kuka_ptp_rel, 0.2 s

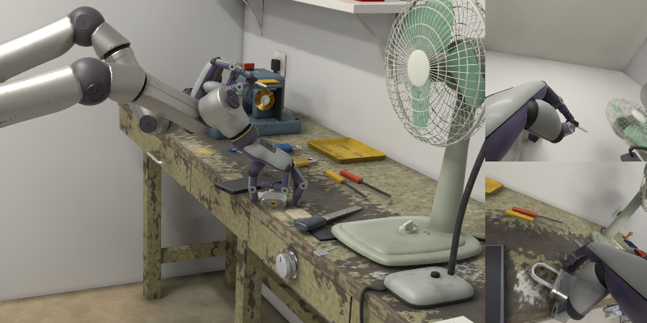R joints -17 74 52 -61 35 75, 778 -40 18, 5 13 -99, 96 -28 2, 76, tips 17 7 137, 27 100 138, 6 99 138, -11 31 88. L joints -4 59 94 -28 -94 6, 731 98 264, 85 -53 2, -7 -15 -99, 0, tips 17 -42 137, 23 -57 138, 5 -32 80, -11 -28 71. Camera 415 -1747 608, 16 95 -28, 99 -16 3

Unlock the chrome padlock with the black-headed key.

R: PTP_REL {A1 0.16, A2 0.65, A3 -0.46, A4 -0.23, A5 -0.20, A6 0.16}
R: GRIP(75.3)
R: SET_thumb({thumb_x -1.0, thumb_y -6.9, thumb_z 0.0})
R: SET_index({index_x 0.0, index_y -1.6, index_z 0.0})
R: SET_ring({ring_x 0.0, ring_y 1.0, ring_z 1.0})
